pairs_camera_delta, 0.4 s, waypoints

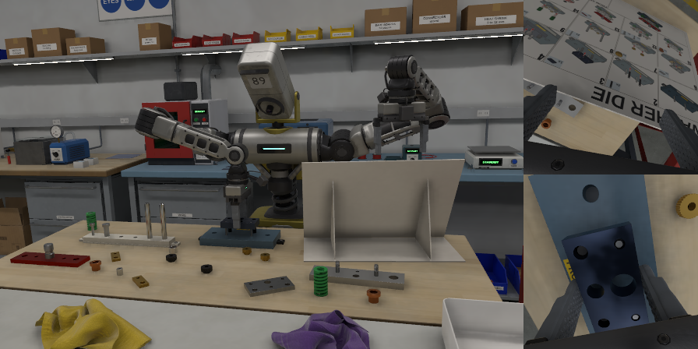R -66 143 1391, 4 98 19, -25 19 -95, 59. L 366 -68 1193, 4 98 19, 100 -5 7, 110. Base. Camera 467, -4 -98 -19

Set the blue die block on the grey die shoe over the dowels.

R: position x=+1 y=+7 z=+2 rotation rx=-0.2 ry=+0.0 rz=+0.1 grip=-10 | L: position x=+0 y=+0 z=+0 | base forward=+0 left=+0 turn_left=+0.0
